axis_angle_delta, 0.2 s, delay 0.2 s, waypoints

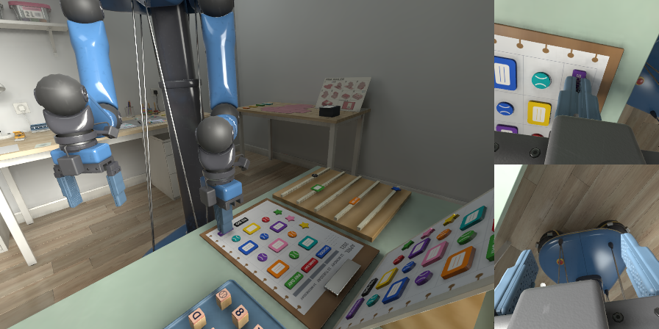R 500 -27 117, 0 0 -100, 0 -100 0, 94. L 477 246 23, 0 0 -100, -70 -71 0, 4. Base. Camera 936 339 362, -93 -6 -37, -5 100 -5

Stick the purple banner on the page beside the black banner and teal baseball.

right position: 0.0 0.0 0.0
left position: 0.0 0.0 -0.2; rotation: 0.66 0.73 0.17 0.3; gripper: 0.7
base: 0.0 0.0 0.0
